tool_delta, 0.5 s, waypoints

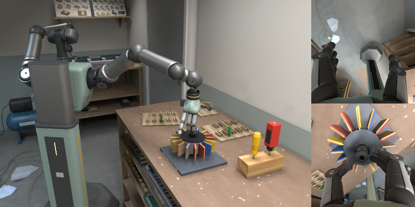R 163 519 1064, -1 100 1, -42 0 -91, 33, tips 0 -27 145, 23 24 146, 0 24 147, -23 102 130. L -724 401 2071, 0 100 1, 99 0 -12, 126, tips 0 76 145, 23 -74 147, 0 -74 147, -23 -74 147. Base. Camera 678, 0 35 94, 100 1 0

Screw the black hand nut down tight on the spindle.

R500500500500500500476t500525490i500481494m500481494r500492507 B500500500
